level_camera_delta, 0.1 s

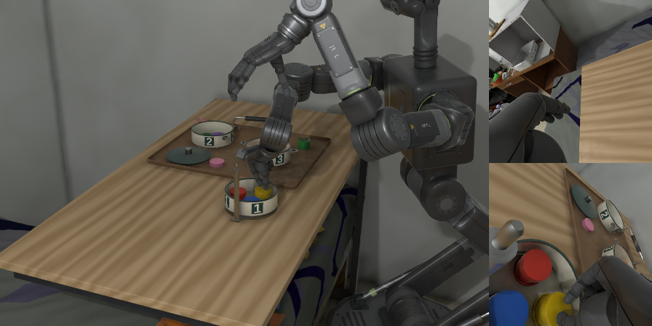R 56 770 1580, 19 98 10, -51 1 86, 4, tips 15 33 125, 16 59 126, 7 44 74, -10 40 66, -22 39 60. L 38 409 1290, 0 100 0, 100 0 8, 96, tips 15 12 123, 21 -106 124, 4 -106 125, -13 -107 122, -28 -104 102. Base. Camera 832, 0 41 91, 100 -1 0

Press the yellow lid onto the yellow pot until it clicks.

R500501500500500500496t500502499i501496499m500500500r500500500l500500500 L500500500 B500500500
